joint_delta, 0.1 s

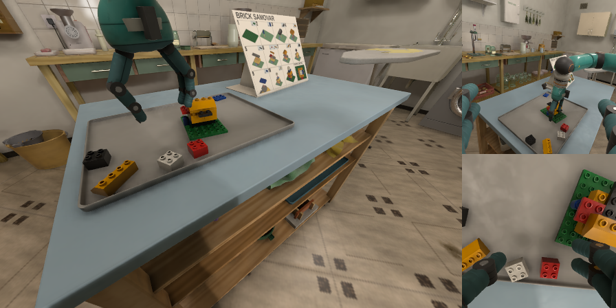R joints 88 63 -65 116 -97 92 -18, 449 -178 874, 4 -6 -100, 0 -100 6, 72, tips 0 -45 145, 12 44 147, -12 44 146. L joints 21 53 31 141 -72 54 -103, 378 175 1135, 46 -89 -7, -89 -46 5, 126, tips 0 75 145, 12 -74 147, -12 -74 147. Torso joints 431. Base. Head -46 38. Camera 163 -62 979, 55 -57 -61, -72 -70 0

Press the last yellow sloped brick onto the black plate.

R526396477420538536407501t500500501i500500500m500500500 L500500500500501500499500
